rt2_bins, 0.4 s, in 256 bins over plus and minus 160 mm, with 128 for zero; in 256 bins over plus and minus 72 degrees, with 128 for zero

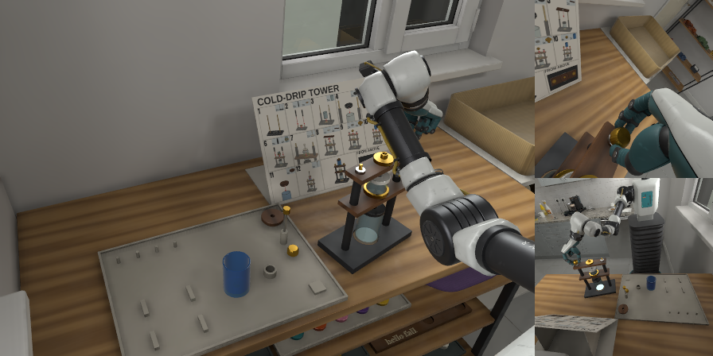R 583 -497 276, 1 1 -100, 22 -98 -1, 21, tips 15 29 124, 23 64 125, 6 64 125, -10 43 56, -22 42 51. Base. Camera 11 274 825, 66 -45 -60, -54 -84 4

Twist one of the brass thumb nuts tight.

0 129 128 128 128 129 88 238 128 124 129 128 130 128 128 130 128 128 128 128 128 128 128 128 128 128
